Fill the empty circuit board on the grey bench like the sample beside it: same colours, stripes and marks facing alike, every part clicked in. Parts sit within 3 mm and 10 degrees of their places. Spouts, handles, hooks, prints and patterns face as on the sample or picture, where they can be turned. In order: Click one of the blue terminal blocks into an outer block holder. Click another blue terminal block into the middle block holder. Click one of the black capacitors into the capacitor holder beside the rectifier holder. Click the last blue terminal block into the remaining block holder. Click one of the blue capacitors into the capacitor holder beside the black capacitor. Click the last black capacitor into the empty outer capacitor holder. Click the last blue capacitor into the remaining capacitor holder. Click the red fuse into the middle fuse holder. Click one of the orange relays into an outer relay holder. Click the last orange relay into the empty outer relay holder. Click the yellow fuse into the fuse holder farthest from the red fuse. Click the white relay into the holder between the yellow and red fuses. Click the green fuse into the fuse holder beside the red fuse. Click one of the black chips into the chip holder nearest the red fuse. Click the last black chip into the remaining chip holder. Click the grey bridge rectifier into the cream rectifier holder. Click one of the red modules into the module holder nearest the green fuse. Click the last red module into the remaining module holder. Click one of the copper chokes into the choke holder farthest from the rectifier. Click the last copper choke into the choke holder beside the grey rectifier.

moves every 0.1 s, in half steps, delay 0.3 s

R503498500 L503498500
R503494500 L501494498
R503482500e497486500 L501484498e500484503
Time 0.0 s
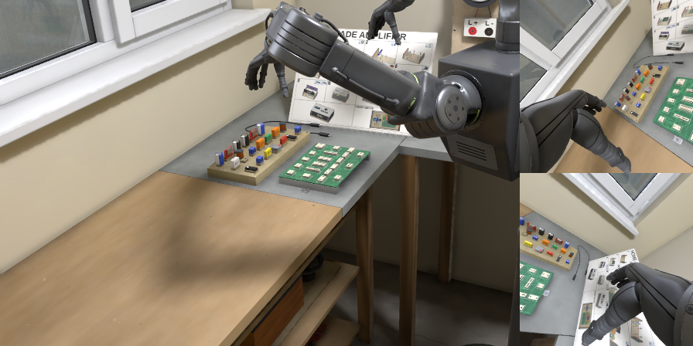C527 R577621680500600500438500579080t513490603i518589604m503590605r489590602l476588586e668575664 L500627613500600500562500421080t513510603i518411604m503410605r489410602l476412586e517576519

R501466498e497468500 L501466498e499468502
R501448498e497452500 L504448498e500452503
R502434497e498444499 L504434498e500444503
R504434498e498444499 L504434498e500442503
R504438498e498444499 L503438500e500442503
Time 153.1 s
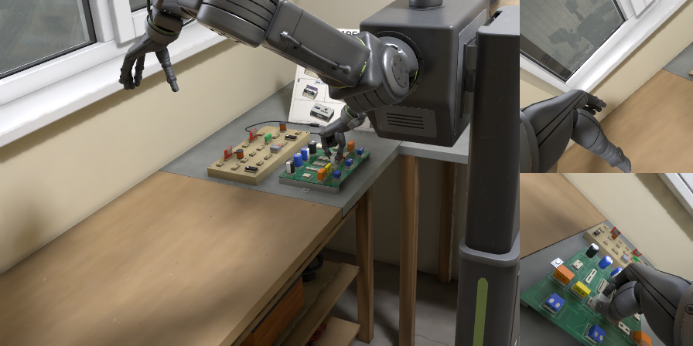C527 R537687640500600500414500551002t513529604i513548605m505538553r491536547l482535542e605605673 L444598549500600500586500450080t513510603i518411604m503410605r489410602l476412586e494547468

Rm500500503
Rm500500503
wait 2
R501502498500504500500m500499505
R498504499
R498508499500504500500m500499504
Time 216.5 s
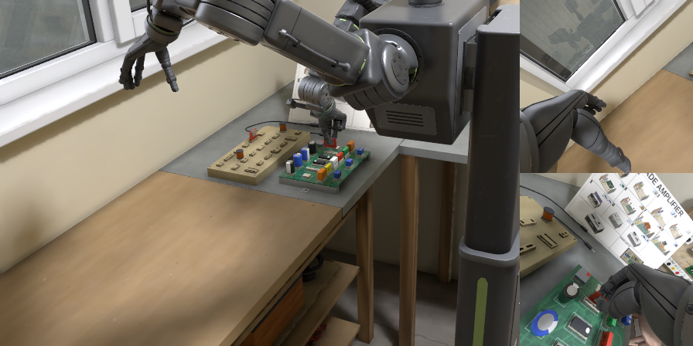C527 R536685663500600499551501586002t512531604i520546606m505546605r491535547l482536543e568587669 L444598549500600500586500450080t513510603i518411604m503410605r489410602l476412586e494547468

hold
R500502503503502500500
R499504504
R499508504503502500500
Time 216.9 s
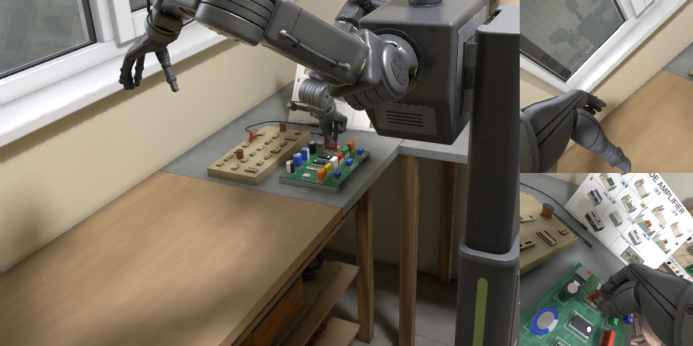C527 R536686662500600499551501586002t512531605i520545606m505546606r491536547l482536543e568588669 L444598549500600500586500450080t513510603i518411604m503410605r489410602l476412586e494547467

R500512503
R503514500
R503514500
R503512500
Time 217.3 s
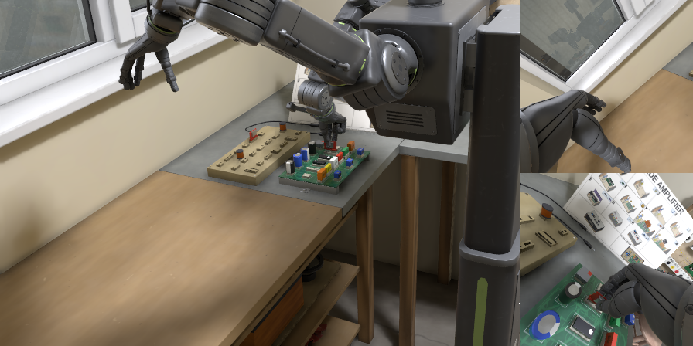C527 R536687663500600500552500586002t512531605i520545606m505546606r491536547l482536543e567589669 L444598549500600500586500450080t513510603i518411604m503410605r489410602l476412586e494547467

hold
hold
hold
R503512500t501514494i499494497m499493496
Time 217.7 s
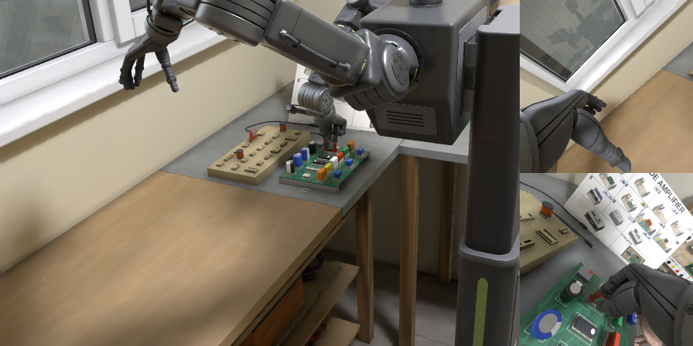C527 R536688663500600501552499586002t512531605i520545606m505545606r491536547l482536543e566590669 L444598549500600500586500450080t513510603i518411604m503410605r489410602l476412586e494547468

R503518500t503523489i498489495m499489494r500500501l500499501
R503526500t504529485i497487494m499486492
R503526500
R503528500r500500499
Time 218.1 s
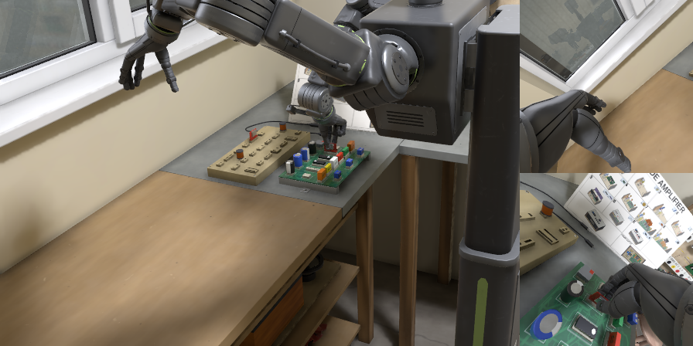C527 R536689663500600501552499586002t512531604i520545605m505545605r491536547l482536543e566590668 L444598549500600500586500450080t513510603i518411604m503410605r489410602l476412586e494547468

Rt505528486i496486494m499486492l501500499
R503514502
R503504502e494496498
R504502501e494494498
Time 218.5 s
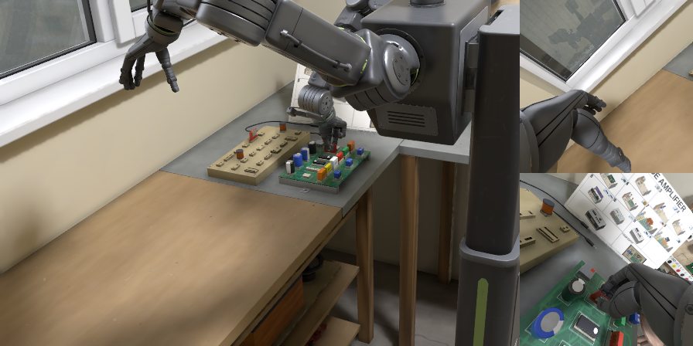C527 R536690663500600501552499586000t512532604i520545605m505545605r491536547l481535543e566591668 L444598548500600500586500450080t513510603i518411604m503410605r489410602l476412586e494547468

R504502501e495498497
hold
hold
hold
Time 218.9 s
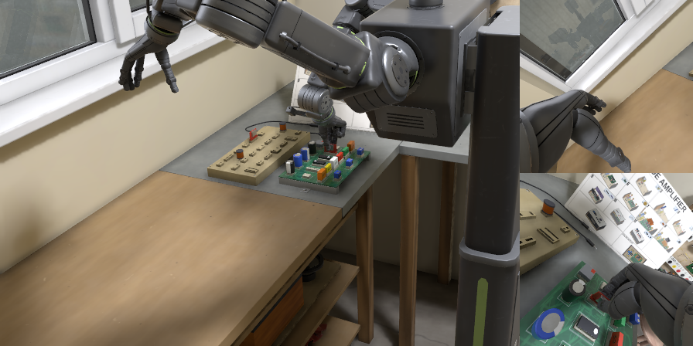C527 R536690663500600501552499586001t511532604i516545605m505545605r491536547l482535543e566591668 L444599549500600500586500450080t513510603i518411604m503410605r489410602l476412586e494547468

hold
R502500501
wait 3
R503500500
hold
hold
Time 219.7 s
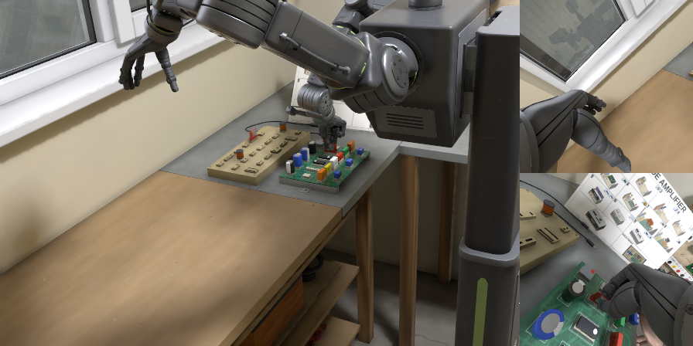C527 R536689663500600501552499586001t511532604i516545605m505545605r491536547l482535543e566590668 L444598549500600500586500450080t513510603i518411604m503410605r489410602l476412586e494548468

hold
Rt505526487i500485493
Rt502513495i501492497m499493497
R503504500t500499500i499500500m500500501
Ri498501500m500501500
R503506500t500499500i499502500m500502500
R503504500t500499500i499502500m500503500
Rt500498500i499504500m500504500
Rt501494500i501507500m500507500r500498502l500499503
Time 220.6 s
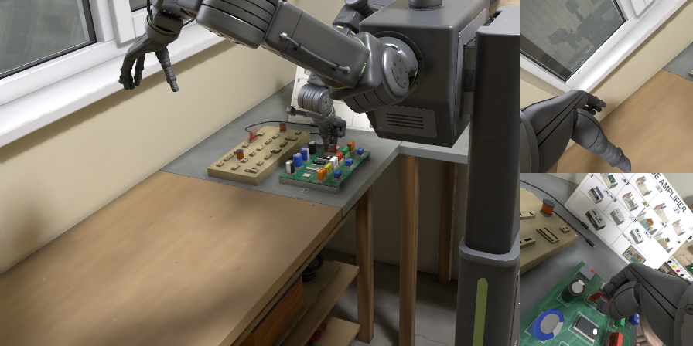C527 R536690663500600501552499586004t511529604i516546606m505546606r491536547l482535543e566590668 L444598549500600500586500450080t513510603i518411604m503410605r489410602l476412586e494548468

Ri502506500r500498505l500499502
Rt501498500m500503500r500499504l500499505
Rt501500500i502501500r500500503l500499503
R503490500i502500500
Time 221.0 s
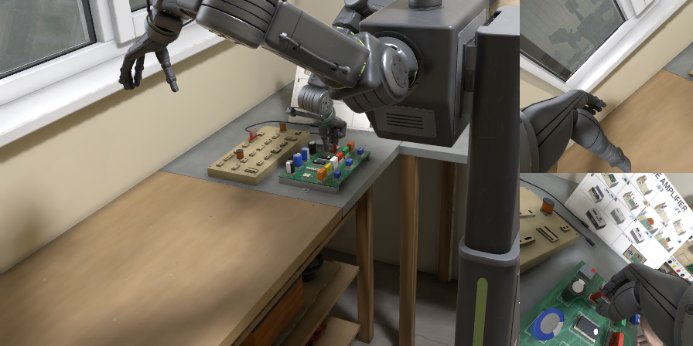C527 R536690663500600501552499586013t511526604i516551606m505552606r492535548l482534544e565591668 L444598549500600500586500450080t513510603i518411604m503410605r489410602l476412586e494548468

R500474500r500500502l500500501
R483456510500486500500l501500501
R457444526500464500500r500500502l501500501
R430448541500440500500r500500502l500500501e500456497
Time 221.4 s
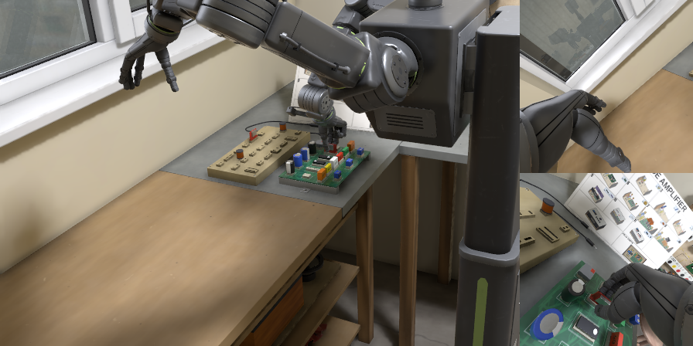C527 R536690663500600501552499586016t512524604i519554606m505554606r492534552l482533547e566591668 L444598549500600500586500450080t513510603i518411604m503410605r489410602l476412586e494548468

R407464552500422500500l500500502e503476500
R396480559500410500500r500500502e517500507
R390492563500406500500r500500501e531530515
R389496564500404503500e536544515 Le499500504
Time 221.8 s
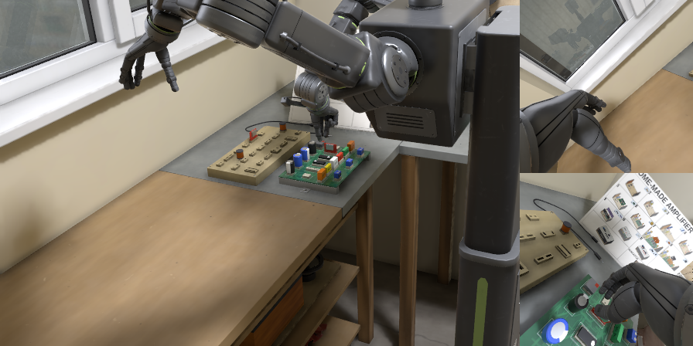C527 R529682667500600500534500594016t512524604i520553606m505554606r492534554l482533549e567585669 L444598549500600500586500450080t513510603i518411604m503410605r489410602l476412586e494547468

R388498566500404503500e534550514 Le498498506
R390498567500404503500e526552508
R390498567500404503500e512556504
R393498566500404503500e493544495
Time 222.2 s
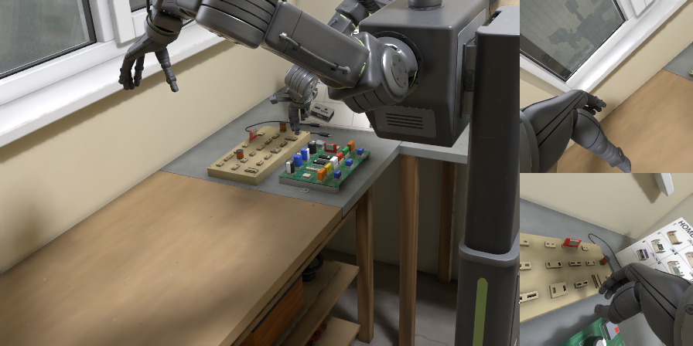C527 R511681677501600499484501599016t512524604i520553606m505554606r492534555l482533550e570587670 L444598549500600500586500450080t513510603i518411604m503410605r489410602l476412586e494547467

R395500563500408503500e469538485
R408496555501420506500e459534481
R427496542503438507500
R453496528503460507500
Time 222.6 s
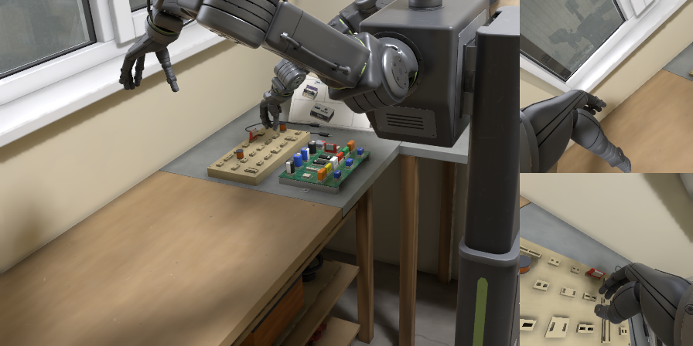C527 R494681687502600499437503577016t512524604i520553606m505554606r492534555l482533550e573595671 L444598549500600500586500450080t513510603i518411604m503410605r489410602l476412586e494548468

R475496514
hold
hold
R502498501
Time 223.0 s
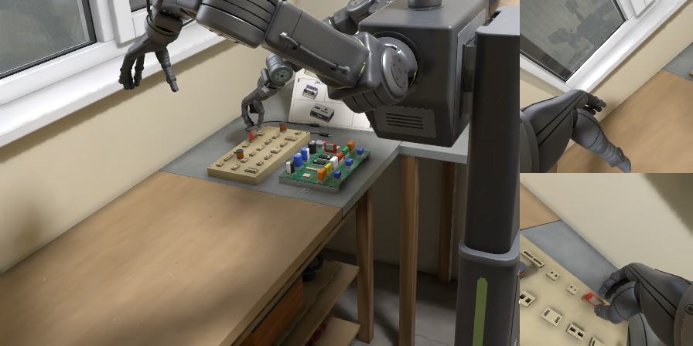C527 R483681694501600499415501552016t512524604i520553606m505554606r492534555l482533550e567599668 L444598549500600500586500450080t513510603i518411604m503410605r489410602l476412586e494547468

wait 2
R503500500
R501508498
R501518498
R502528497
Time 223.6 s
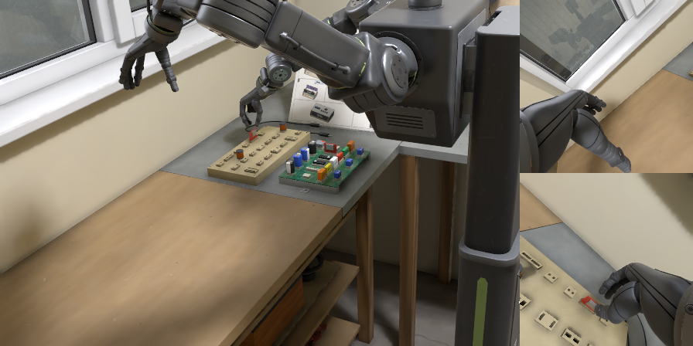C527 R482680695500600500414500551016t512524604i520553606m505554606r492534555l482533550e566599668 L444598549500600500586500450080t513510603i518411604m503410605r489410602l476412586e494547467

R502534497500498500500
R501530498
R503524500
R503514500
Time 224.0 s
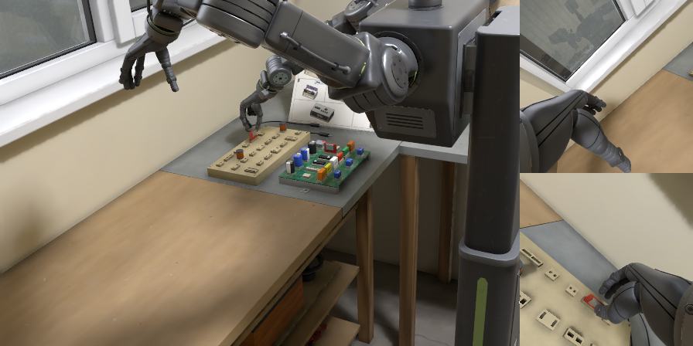C527 R482684695500600500414500551016t512524604i520553606m505554606r492534555l482533550e565601667 L444598549500600500586500450080t513510603i518411604m503410605r489410602l476412586e494547467

hold
hold
hold
hold
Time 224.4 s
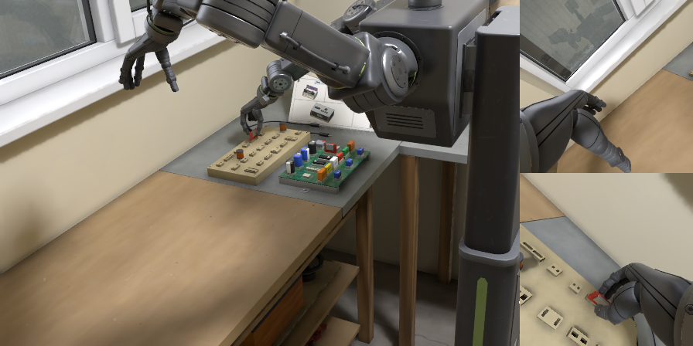C527 R482687695500600500413500550016t512524604i520553606m505554606r492534555l482533550e564604666 L444598549500600500586500450080t513510603i518411604m503410605r489410602l476412586e494547467

hold
hold
R504498498
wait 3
Rt500504501i500494500m500494500
hold
Rt500505500i500494500m500494500
Rt500507499i500493499m500494499
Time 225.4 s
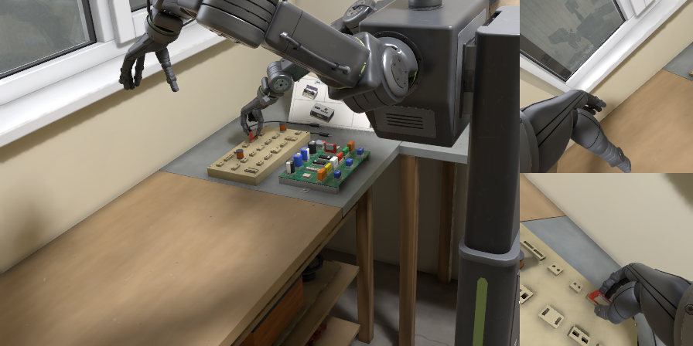C527 R482688695500600500413500550016t512525604i520553606m505554606r492534555l482533550e564604666 L444598549500600500586500450080t513510603i518411604m503410605r489410602l476412586e494547467

Rt500507499i500494499m500494499
Rt500502499i500497499m500499499
Rt501507498i499497499m500498499r500500499l500500499
Rt501512496i499496498m500496498r500500497l501500498
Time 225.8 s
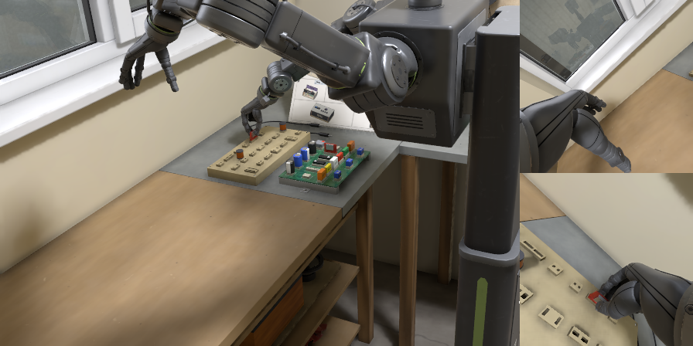C527 R482688695500600500413500550004t512530605i520546606m505546606r492534555l482533550e564604666 L444598549500600500586500450080t513510603i518411604m503410605r489410602l476412586e494547467

R502490497m500495498
R502476497t501512496i499494498m500494497l501500498
R509456491500494500500r500500498l501500498
R518436478500484500500r500500498e534452521
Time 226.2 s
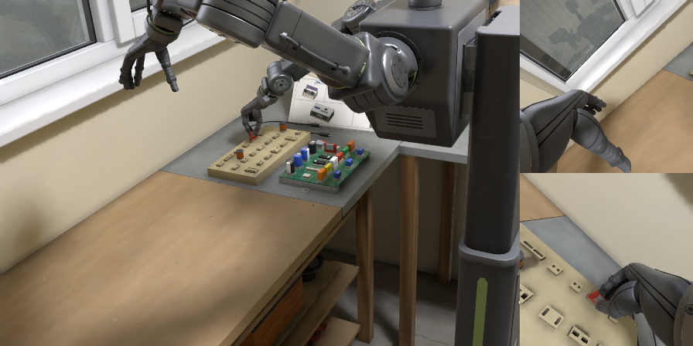C527 R482688695500600500413500550003t513531605i520546606m505546606r492534554l482533549e564604666 L444598549500600500586500450080t513510603i518411604m503410605r489410602l476412586e494547467

R534434458500468500500r500500498l500500498
R551452433500448500500
R567474415499432502500t502511496r500500498l500500498
R575490403499424502500
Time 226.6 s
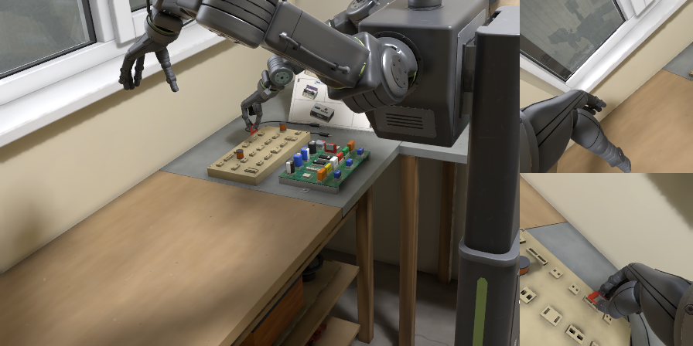C527 R483681693500600500411500546002t513531605i521545606m506546605r492534551l483533547e567601668 L444598549500600500586500450080t513510603i518411604m503410605r489410602l476412586e494547467

R577496397497420500500
R577498397498418499500r500501498l500501499
R577498397498418499500
R577496397499418502500
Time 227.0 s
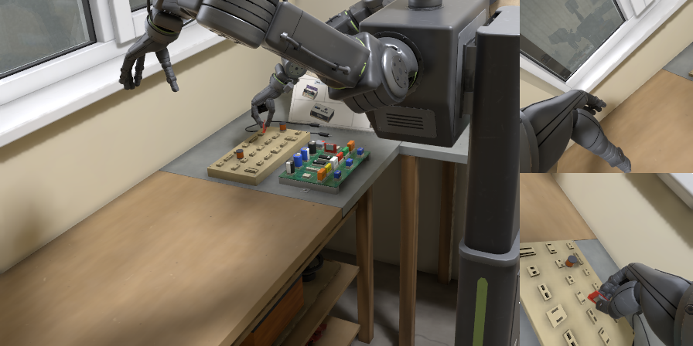C527 R493677681500600500401500513002t513531604i521545606m506546605r492534549l482533545e578595672 L444598549500600500586500450080t513510603i518411604m503410605r489410602l476412586e494547467

R577496397497418500500e551514504
R577498397497416500500e540514501
R577498397497416500500e529510501
R577500397498416499500
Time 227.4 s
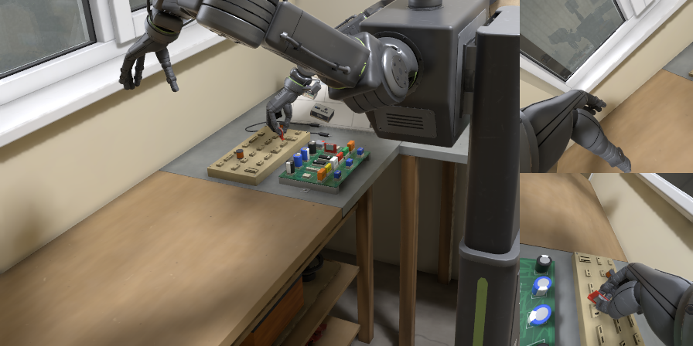C527 R504677665500600501405500470002t513531604i521545606m506546605r492535548l482534544e590597674 L444598549500600500586500450080t513510603i518411604m503410605r489410602l476412586e494547468

R572510404498422499500
R564534415498432499500
R549550434498448499500
R530554460
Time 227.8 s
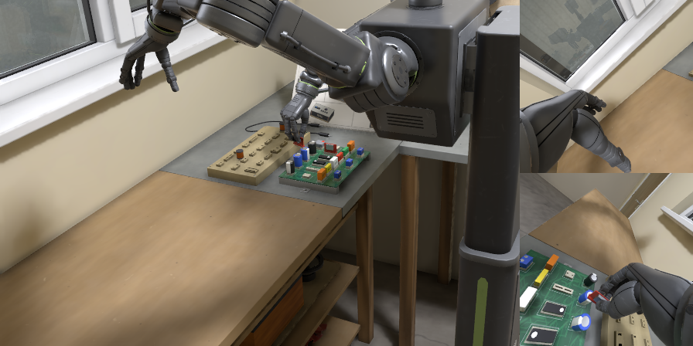C527 R516677649500600501428500431002t513531604i521545606m506546605r492535548l482534544e596598674 L444598549500600500586500450080t513510603i518411604m503410605r489410602l476412586e494547468

R514544480
R507526493
R504512498499498502500
hold
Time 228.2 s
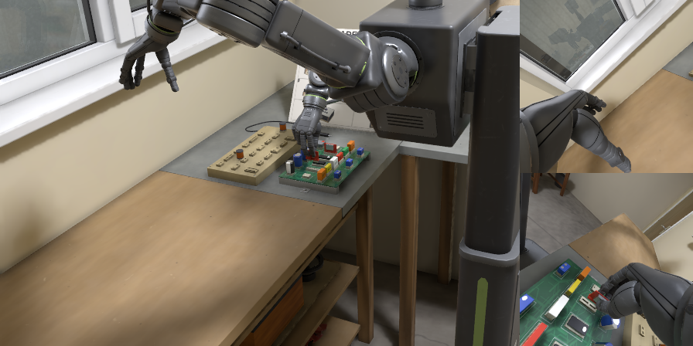C527 R523684639500600500448500414002t513531604i521545606m506546605r492535548l482534544e595602674 L444598549500600500586500450080t513510603i518411604m503410605r489410602l476412586e494547468

R501500498
hold
hold
hold
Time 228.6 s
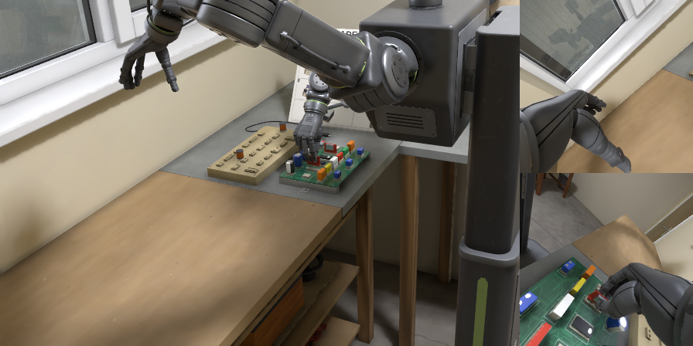C527 R523686639500600500450500414002t513531604i521545606m506546605r492535548l482534544e594604674 L444598549500600500586500450080t513510603i518411604m503410605r489410602l476412586e494547468

R500502500498502499500
R499504502496504499500
R499508502
R500512500
R501514498
R501514498
